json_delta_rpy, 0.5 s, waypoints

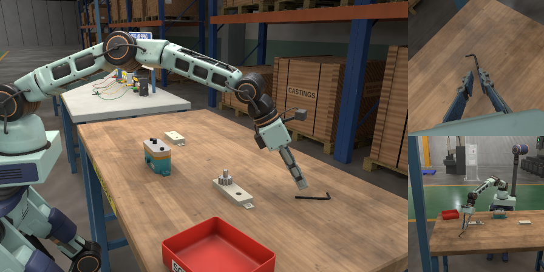R 785 -306 53, 48 -17 -86, -32 -95 0, 17. Base. Camera 373 -1008 431, 20 93 -31, 98 -21 0

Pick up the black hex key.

{"arm": {"position": {"x": 2.1, "y": -8.0, "z": -18.1}, "rotation": {"roll": -0.3, "pitch": -0.5, "yaw": 0.8}}, "base": {"forward": 0.0, "left": -0.1, "turn_left": 0.0}}
